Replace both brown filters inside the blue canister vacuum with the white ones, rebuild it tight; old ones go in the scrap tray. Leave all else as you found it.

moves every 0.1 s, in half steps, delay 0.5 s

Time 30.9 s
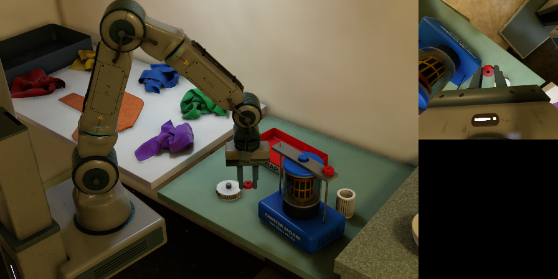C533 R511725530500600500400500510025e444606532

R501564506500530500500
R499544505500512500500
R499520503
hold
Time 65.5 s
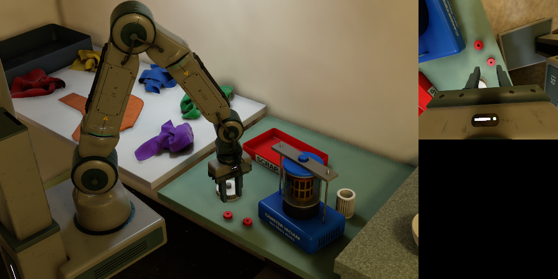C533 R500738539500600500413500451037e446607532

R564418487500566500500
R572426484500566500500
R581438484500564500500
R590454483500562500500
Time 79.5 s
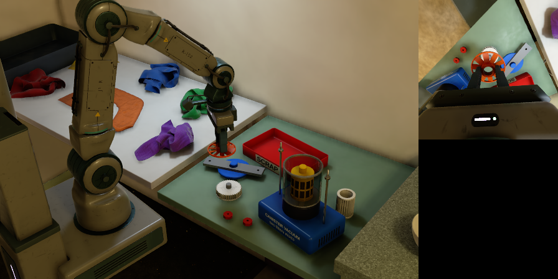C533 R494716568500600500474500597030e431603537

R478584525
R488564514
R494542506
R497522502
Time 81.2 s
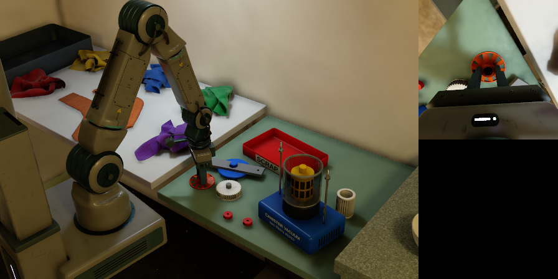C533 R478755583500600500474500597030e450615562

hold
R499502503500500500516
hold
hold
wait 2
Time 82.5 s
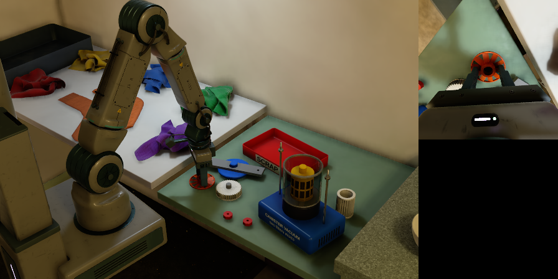C533 R479755583500600500474500597046e450615562

R533432459500494500500
R545428447499490498487
R554426439499488498500
R558428437498488501500
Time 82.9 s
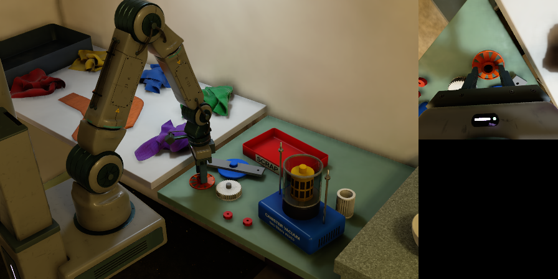C533 R479751583500600500474500597046e448613559

R560432438498486501500
R562434437500486500500
R564436436499486498500
R567438433499486498500
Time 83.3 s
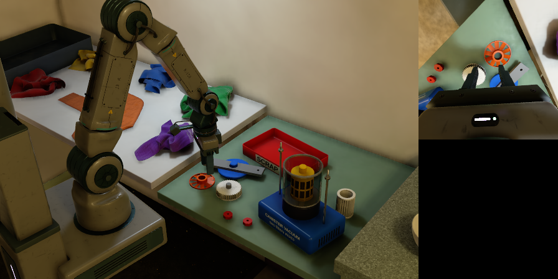C533 R485738575500600500470500595044e442607548

R571442436498486501500
R572444438498486501500
R575448438497488499500
R577450437499488498500
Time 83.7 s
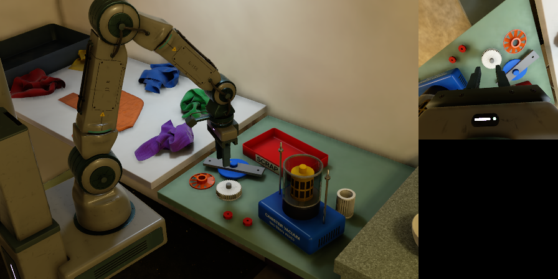C533 R498723562500600500461500592033e437604538

R580454440500486500500
R584460442500486500500
R590470448499488498500
R591482454499490498500
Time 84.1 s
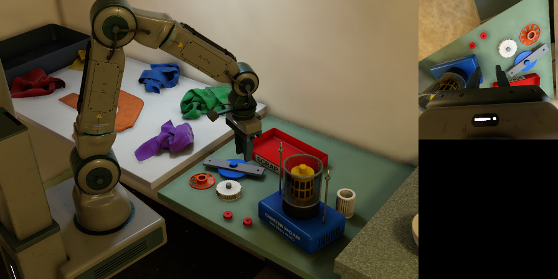C533 R512710549500600500452500588033e438604534

R578500467500492500500
R561516482
R534526494
R510528501499500498500
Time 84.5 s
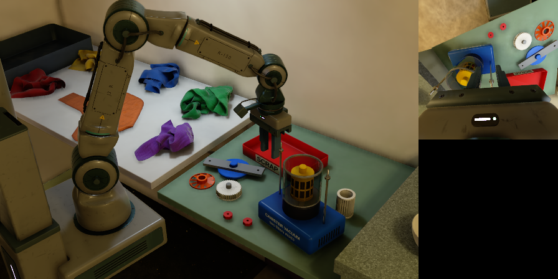C533 R529700536500600500444500583033e447607533

R498518501
hold
hold
R498502504
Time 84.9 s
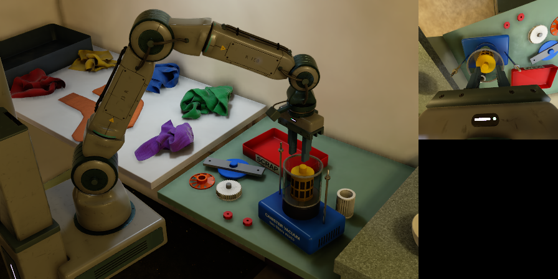C533 R544698528499600500439499579033e460613532

hold
hold
hold
hold
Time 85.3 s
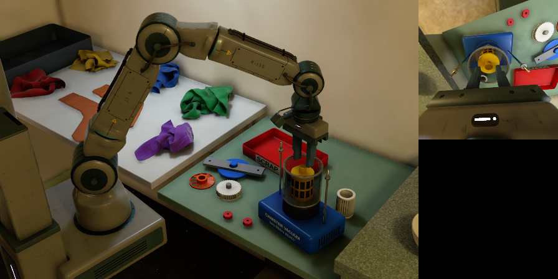C533 R547702528500600500439500579033e463614532

hold
R497518502
R497534502
R499538503
R499530503
R498518501
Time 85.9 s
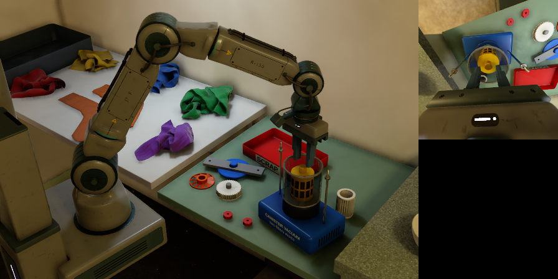C533 R547702528500600500439500579033e463614532

hold
hold
R498500501500500500480
hold
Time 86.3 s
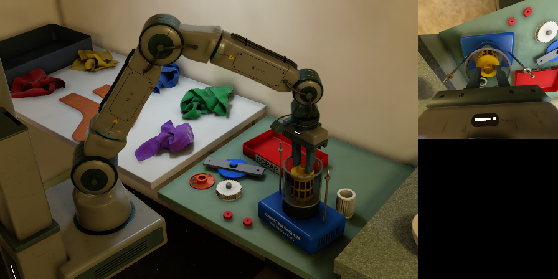C533 R547708528500600500439500579033e464615532

hold
hold
hold
hold
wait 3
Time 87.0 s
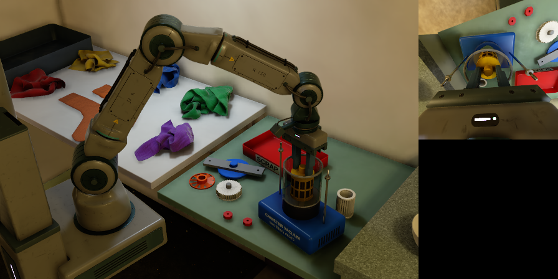C533 R547709528500600500439500579033e465616532

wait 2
R498488501
R498472501
R497452502
R498442504
R499430503
R498426501
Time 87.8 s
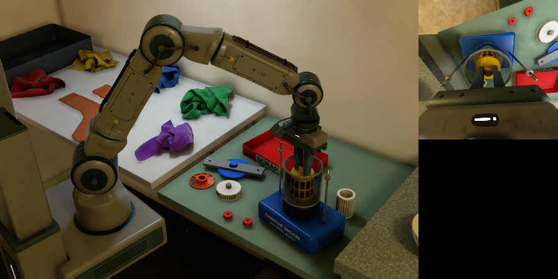C533 R547709528500600500439500579019e465616532

R498424501
R495426503
R481440504
R465458507
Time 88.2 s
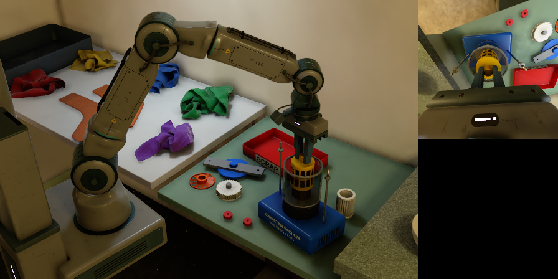C533 R547699528500600500439500579019e462614532

R437476515
R416490523
R405514532
R408538537
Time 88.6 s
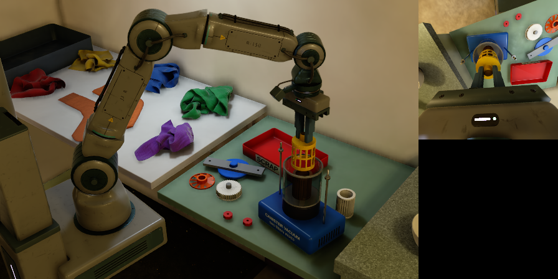C533 R547685528500600500439500579019e458612531

R422562540
R435576539
R448588538
R458596535
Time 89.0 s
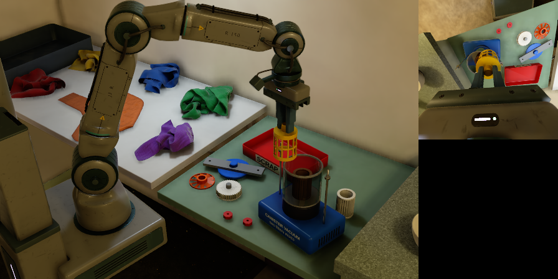C533 R533679531500600500439500579019e447607531

R468600531
R474602530
R481606526
R486606523
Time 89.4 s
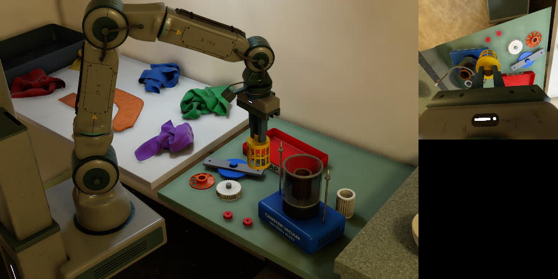C533 R518692539500600500439500579019e435603530

R492598517
R494586513
R497564507
R498542504
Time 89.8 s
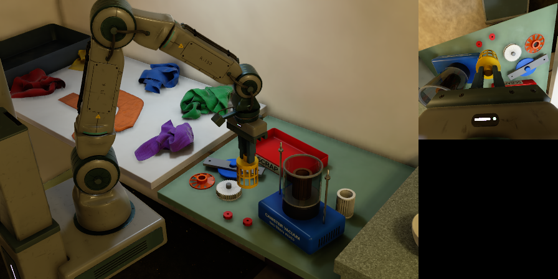C533 R512713545500600500439500579019e438604533

R498520501
hold
hold
hold
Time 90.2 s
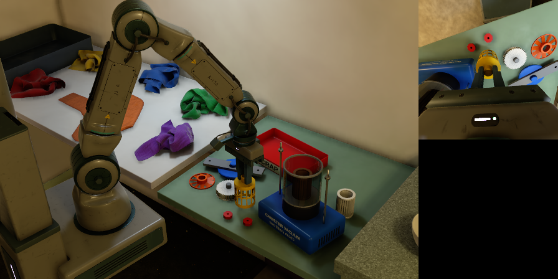C533 R510732548500600500439500579019e449608537

hold
hold
R500500500
hold
hold
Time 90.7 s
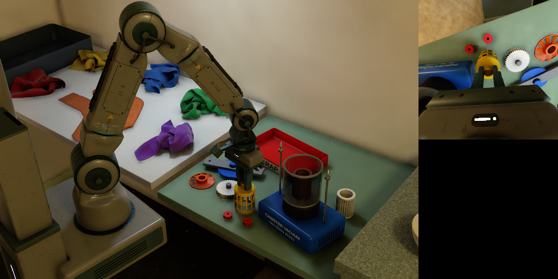C533 R510736548500600500439500579019e453610538

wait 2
R498506501
R498512501
R498514501
R499512503
R499510503
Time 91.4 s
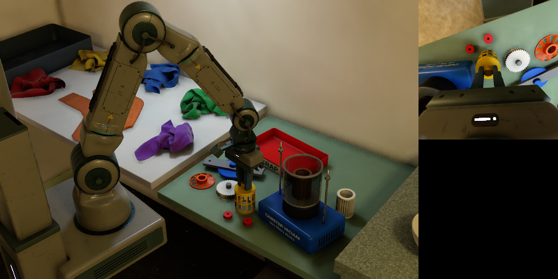C533 R510735548500600500439500579019e453610538

R498502501
hold
hold
hold
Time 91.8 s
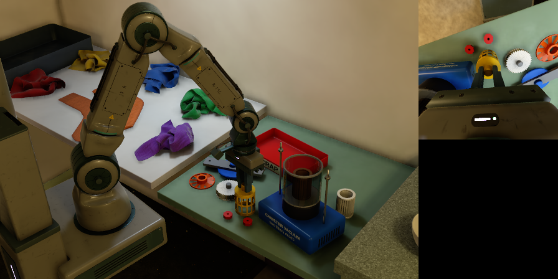C533 R510737548500600500439500579019e454610539

hold
hold
R498502504500500500514
hold
hold
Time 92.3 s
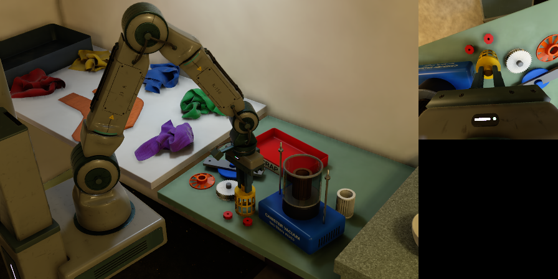C533 R510737547500600500439500579019e454610539

hold
hold
hold
R498492501
R498482501
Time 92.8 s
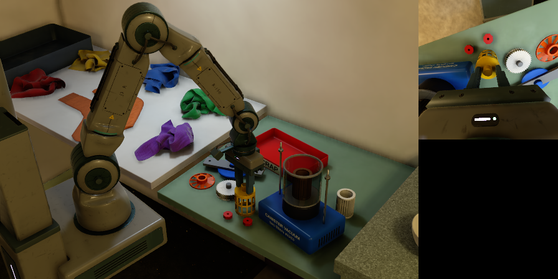C533 R510737548500600500439500579033e454610539

R498472501
R500464500
R504446495
R509428488
R519414477
R532408469500500500525
R547408462
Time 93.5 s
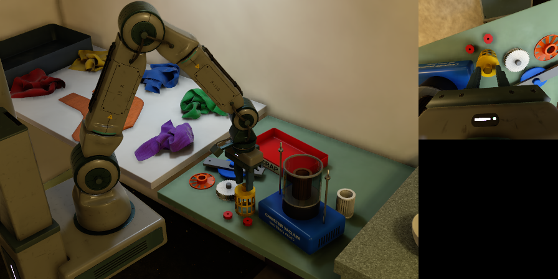C533 R510734548500600500439500579033e451609538

R557414459
R568426459
R578440460
R591460461
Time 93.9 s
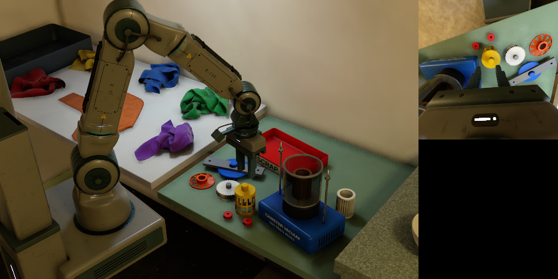C533 R512722546500600500439500579033e443606535

R594480466
R584506473
R564524482
R533532492
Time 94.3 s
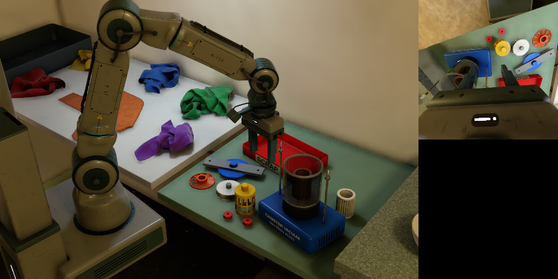C533 R524702536500600500439500579058e443605532

R512530500499500498500
R498520501
hold
hold
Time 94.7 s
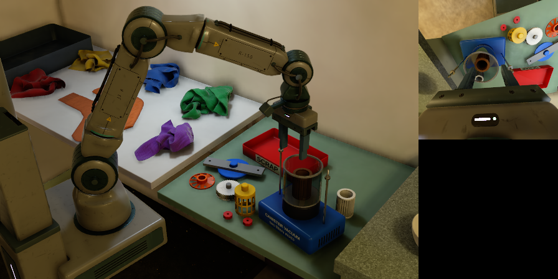C533 R543696529500600500439499579058e457611532

hold
R498518504
R498536504
R498552504
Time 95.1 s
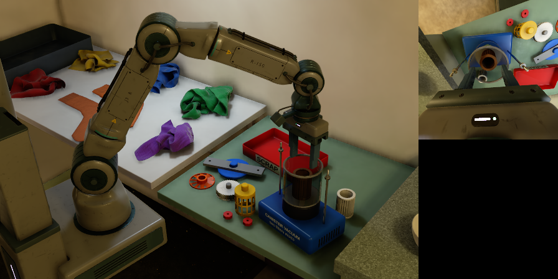C533 R547702528500600500439500579058e462614532

R499556503
R499548503
R498534501
R498518501
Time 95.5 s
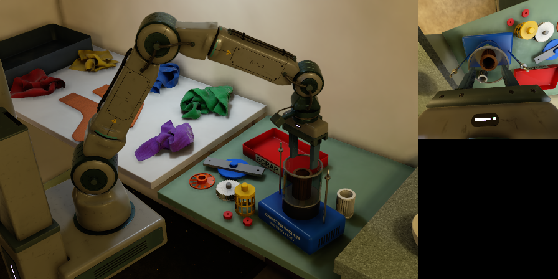C533 R547703528500600500439500579058e463614532

R498508501
hold
R497500502500500500497
hold
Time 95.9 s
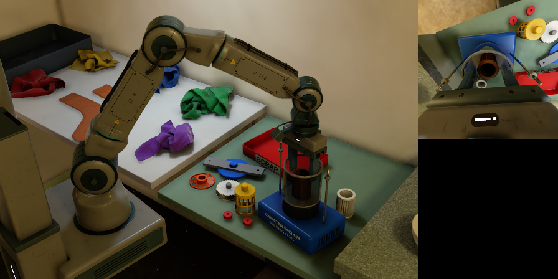C533 R547713528500600500439500579058e466617532

R498500501500500500497
hold
R498502501500500500497
hold
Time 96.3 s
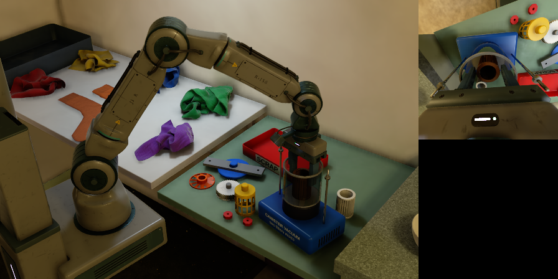C533 R547716528500600500439500579058e467617532

R499502503500500500497
hold
hold
hold
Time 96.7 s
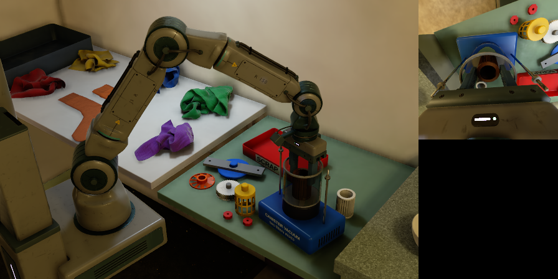C533 R547715528500600500439500579052e467617532

R498488501
R498472501
R498452501
R497440502
R498430501
R498426501
R498424501
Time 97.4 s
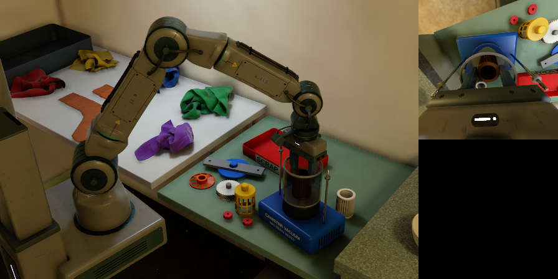C533 R547715528500600500439500579049e467617532

R499426505
R500444519
R502468538
R506488569
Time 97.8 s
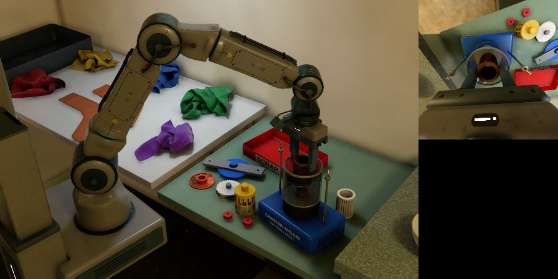C533 R547703528500600500439500579049e463614532

R508500594
R510512609
R510522613
R511530610
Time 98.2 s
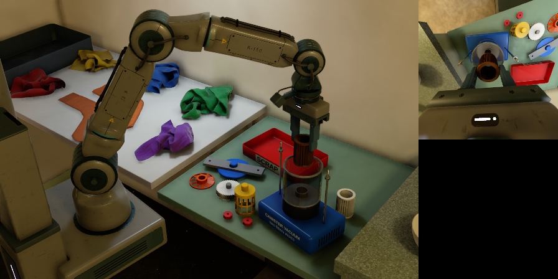C533 R547688529500600500439500579049e459612532

R510538609
R509546607
R509552604
R507562596
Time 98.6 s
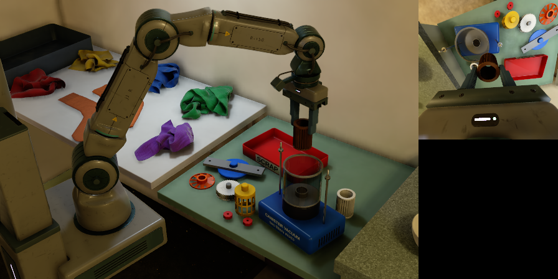C533 R549687546500600500439500579049e461614537

R505572588
R504584577
R502594564
R499604540
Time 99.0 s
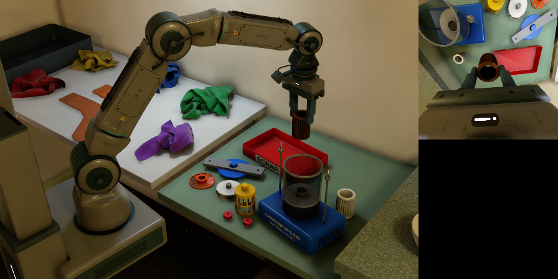C533 R552694568500600500439500579049e467619547

R495608519
R495602499
R493590488
R494568487
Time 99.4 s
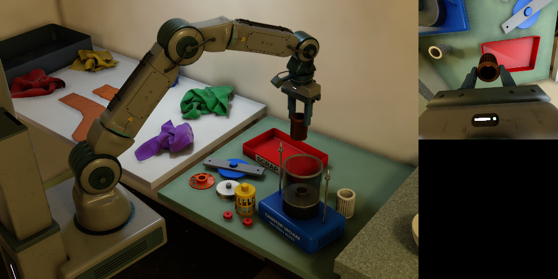C533 R553706585500600500439500579049e473628556

R498544492
R498522497
hold
hold
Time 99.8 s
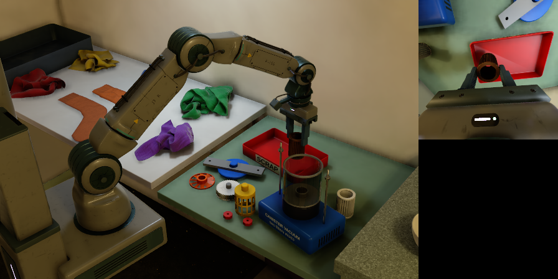C533 R553728592500600500439500579049e478635561

hold
R498502501
R498506501
R498510501
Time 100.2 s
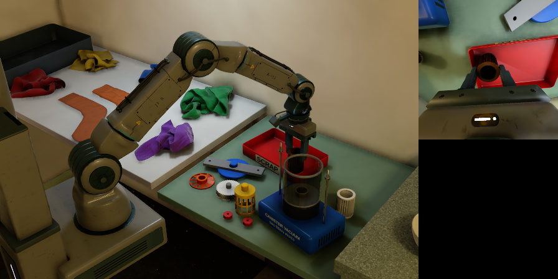C533 R552740589500600500439500579049e481638561

R499512503
R498512501
R498512501
R498512501
R498502501
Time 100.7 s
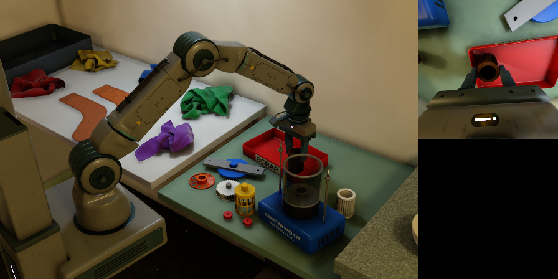C533 R552741589500600500439500579049e481638561

hold
hold
hold
hold
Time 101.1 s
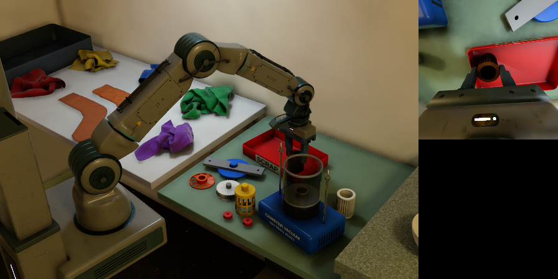C533 R552742589500600500439500579049e481639561

hold
R498502501500500500509
hold
hold
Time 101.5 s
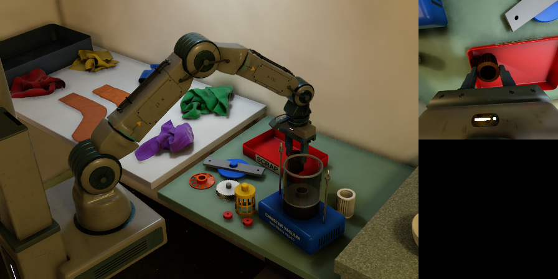C533 R552742589500600500439500579049e481639561

hold
R499492503
R499484503
R498472501
R496464498
R491450489500496500500
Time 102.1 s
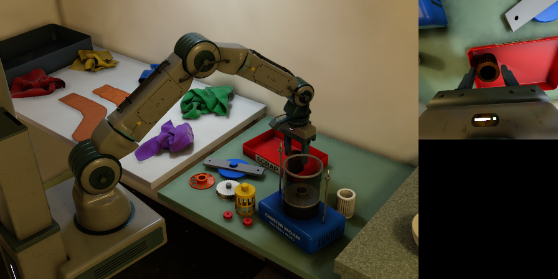C533 R552743589500600500439500579058e481639561

R484438477500490500500
R472428458499480498500
R466428444499472498460
R461432432498466501500
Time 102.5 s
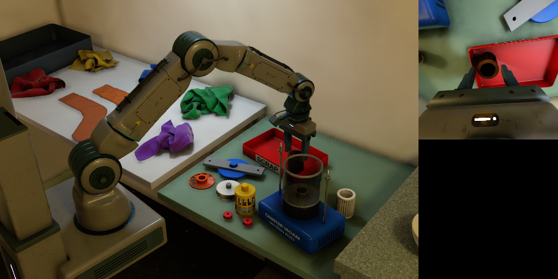C533 R552738589500600500439500579058e480637561

R464436426498466501500
R466442420498464501500
R467444419500464500500
R470448415500464500500
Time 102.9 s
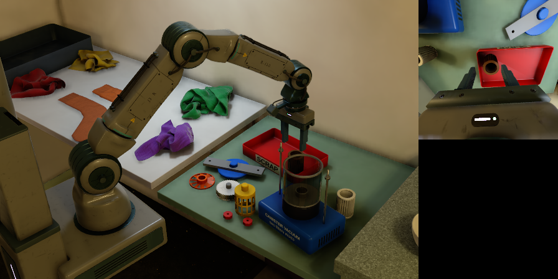C533 R549727585501600500433500575058e475629556

R472452412498466501500
R476458410498466501500
R480462409498466501500
R485468406498468501500
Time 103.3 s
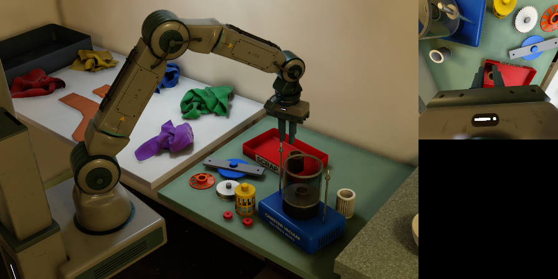C533 R541712567501600500415501553018e465618545

R492476409500472500500
R498492427500482500500
R499506449498490501500
R500520477498496501500
